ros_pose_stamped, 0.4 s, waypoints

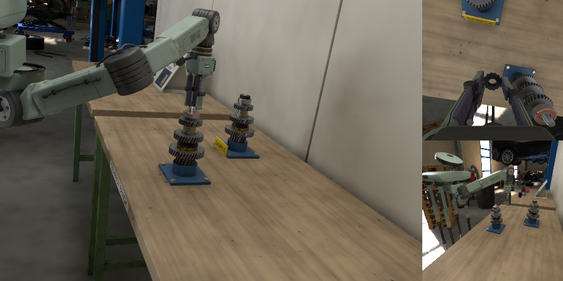R 723 84 194, 1 0 -100, 33 -94 0, 34. Base. Camera 458 -1205 496, 24 92 -30, 97 -21 14
pose: {position: {x: 0.7227, y: 0.0837, z: 0.1936}, orientation: {x: -0.986, y: -0.168, z: -0.003, w: 0.001}}
gripper: {position: 0.0342}
base: {forward: 0.0000, left: 0.0000, turn_left: 0.000}

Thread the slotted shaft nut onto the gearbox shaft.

pose: {position: {x: 0.7040, y: -0.0044, z: 0.2436}, orientation: {x: -0.988, y: -0.154, z: -0.002, w: 0.001}}
gripper: {position: 0.0218}
base: {forward: 0.0002, left: 0.0001, turn_left: 0.000}
